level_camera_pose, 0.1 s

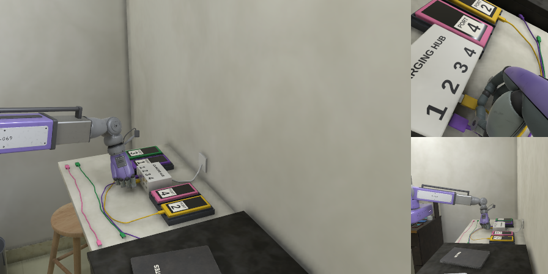R -247 772 1338, 10 92 37, 35 31 -88, 0, tips 16 40 103, 20 53 103, 6 33 79, -8 30 71, -17 31 63. Base. Camera 781, 1 39 92, 100 -3 0
R438693584510592537535531412000t500500500i500500500m500500500r500500500l500500500 B500500500

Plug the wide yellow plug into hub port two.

R440693585510592537536531412000t502504498i501496498m500500499r500500499
